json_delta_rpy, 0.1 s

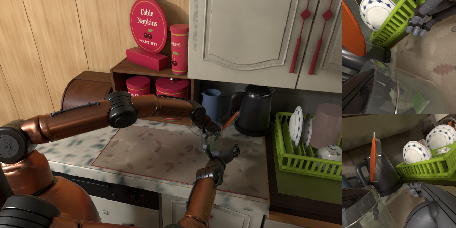R 708 25 85, 30 92 -25, 95 -31 0, 81, tips 11 -30 90, 18 110 90, 3 110 91, -11 109 89. L 735 105 55, 1 14 -99, -100 8 0, 19, tips 13 -17 104, 13 -59 105, 6 -38 53, -8 -35 47. Camera 133 -594 741, 42 74 -52, 87 -50 -1

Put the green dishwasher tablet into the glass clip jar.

{"right": {"thumb": {"thumb_x": 0.0, "thumb_y": 2.4, "thumb_z": 2.2}, "index": {"index_x": 0.1, "index_y": -4.3, "index_z": 2.7}, "middle": {"middle_x": 0.0, "middle_y": -2.2, "middle_z": 2.3}, "ring": {"ring_x": 0.0, "ring_y": -2.7, "ring_z": 2.1}}, "left": {"position": {"x": 0.1, "y": 0.1, "z": 3.8}, "grip": 0.26, "thumb": {"thumb_x": 0.2, "thumb_y": -3.4, "thumb_z": 0.5}, "index": {"index_x": 0.3, "index_y": 2.5, "index_z": 0.5}, "middle": {"middle_x": 0.0, "middle_y": 0.0, "middle_z": 4.3}, "ring": {"ring_x": 0.0, "ring_y": 0.2, "ring_z": 4.5}}}
